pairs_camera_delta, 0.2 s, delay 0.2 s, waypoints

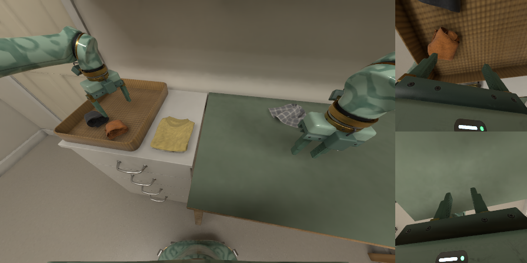R 302 56 369, 0 65 76, 98 16 -13, 42. L -325 -103 528, 2 65 76, 54 -65 54, 100. Base. Head 0 50. Camera 1253, 0 -64 -77

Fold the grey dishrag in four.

R: position x=+1 y=+0 z=+0 rotation rx=+0.0 ry=+0.3 rz=+0.6 | L: position x=+1 y=+0 z=+0 rotation rx=+0.1 ry=-0.2 rz=+0.7 | base forward=-3 left=-105 turn_left=-3.6
